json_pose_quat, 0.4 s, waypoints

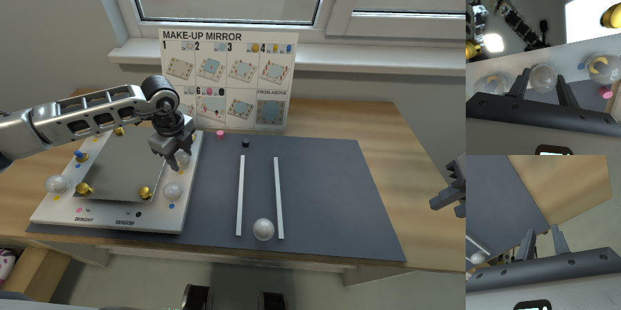R 301 -384 155, 0 0 -100, -30 -96 0, 30. L 438 176 60, 0 0 -100, 92 -40 0, 48. Base. Head 5 52. Camera 115 6 509, 61 5 -79, 8 -100 0
{"right": {"position": [0.301, -0.384, 0.155], "rotation": [0.001, 0.989, -0.150, -0.001], "gripper": 0.030}, "left": {"position": [0.438, 0.176, 0.060], "rotation": [0.002, -0.837, -0.546, 0.002], "gripper": 0.048}, "base": [0.000, 0.000, 0.000], "head": [0.079, 0.907]}

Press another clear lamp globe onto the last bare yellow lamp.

{"right": {"position": [0.301, -0.384, 0.156]}, "left": {"position": [0.438, 0.176, 0.064], "rotation": [0.001, -0.837, -0.547, 0.002], "gripper": 0.062}}
